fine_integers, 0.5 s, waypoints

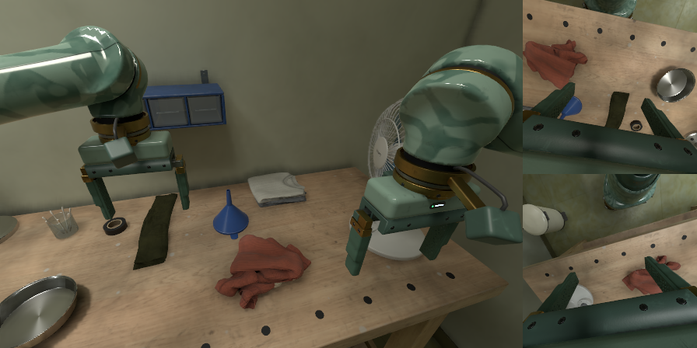R 335 -243 1130, 0 0 -100, 0 100 0, 110. L 500 102 1149, 0 0 -100, 0 100 0, 110. Base. Head -12 30. Camera 160 -21 1387, 85 -18 -50, -21 -98 0
33452,-24311,113043,1,-31400,-20,11000,50032,10239,114851,8,-31404,-17,11000,0,0,0,-2096,5230

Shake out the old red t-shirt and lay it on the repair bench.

33384,-24197,113094,-1,-31412,-3,11000,49970,10350,114877,10,-31414,0,11000,4137,-7875,417,-2094,5232
